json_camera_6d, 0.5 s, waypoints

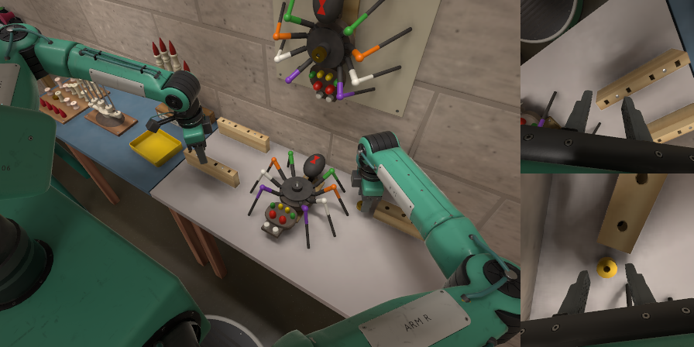R 291 74 902, 8 64 76, -8 77 -63, 48. L -161 -56 890, 9 63 77, -22 -74 63, 40. Base. Camera 801, -8 -64 -76
{"right": {"position": [0.291, 0.074, 0.902], "rotation": [0.994, 0.006, -0.113, -0.077, 0.769, -0.634], "gripper": 0.048}, "left": {"position": [-0.161, -0.056, 0.890], "rotation": [-0.971, 0.229, -0.076, -0.224, -0.742, 0.631], "gripper": 0.040}, "base": [0.000, 0.000, 0.000]}

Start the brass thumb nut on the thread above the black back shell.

{"right": {"position": [0.293, 0.092, 0.922], "rotation": [0.994, 0.006, -0.113, -0.077, 0.770, -0.634], "gripper": 0.048}, "left": {"position": [-0.161, -0.056, 0.890], "rotation": [-0.971, 0.229, -0.075, -0.224, -0.743, 0.630], "gripper": 0.040}, "base": [0.000, 0.000, 0.000]}
